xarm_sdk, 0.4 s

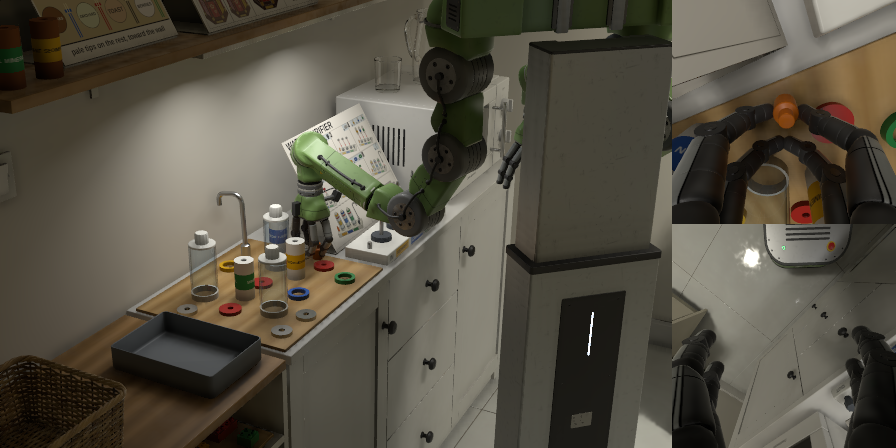R 366 -130 971, 0 0 -100, 0 100 0, 126, tips 18 -74 147, 18 74 147, -18 74 147, -18 -74 147. L 397 421 832, 0 0 -100, -93 -38 0, 19, tips 19 19 146, 18 -16 146, -18 -5 146, -18 6 146. Base. Camera -1629 916 1749, 89 -25 -38, -27 -96 -1
right.set_servo_cartesian([366.1, -130.0, 971.4, -180.0, -0.1, 180.0])
right.set_gripper_position(850)
right.move_thumb(18.4, -73.8, 146.7)
right.move_index(18.4, 73.6, 146.7)
right.move_middle(-18.4, 73.6, 146.7)
right.move_ring(-18.4, -73.6, 146.7)
left.set_servo_cartesian([396.8, 420.7, 832.3, -179.7, 0.0, -67.8])
left.set_gripper_position(127)
left.move_thumb(18.6, 18.5, 146.4)
left.move_index(18.4, -16.3, 146.1)
left.move_middle(-18.4, -5.0, 146.5)
left.move_ring(-18.4, 6.1, 146.2)
base.move(0.0, 0.0, 0.0)

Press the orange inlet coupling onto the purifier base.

right.set_servo_cartesian([366.3, -129.9, 971.3, -180.0, 0.0, 180.0])
left.set_servo_cartesian([396.5, 420.7, 842.8, -179.7, 0.0, -67.8])
left.set_gripper_position(13)
left.move_thumb(18.6, -9.7, 131.5)
left.move_index(18.4, 22.0, 122.6)
left.move_middle(-18.4, 32.4, 117.8)
left.move_ring(-18.4, -29.8, 119.2)
base.move(-0.1, 0.1, 0.0)
